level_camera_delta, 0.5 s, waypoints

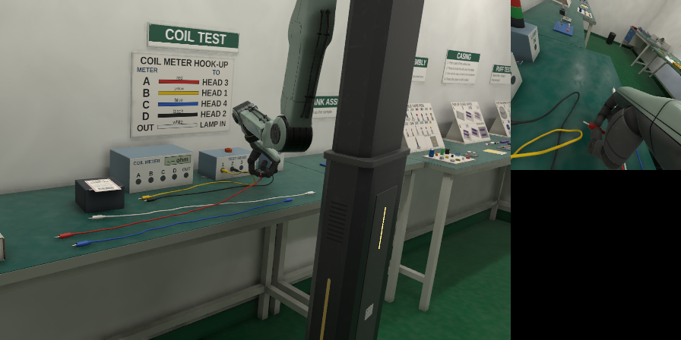R 52 456 1674, -19 97 11, 96 17 21, 0, tips 22 45 128, 25 68 130, 8 54 76, -13 51 67. Base. Camera 510, 2 25 97, 100 -8 0

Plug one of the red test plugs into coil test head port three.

R489503605492445523500t503517491i503485491m500500500r500499500 B500500500
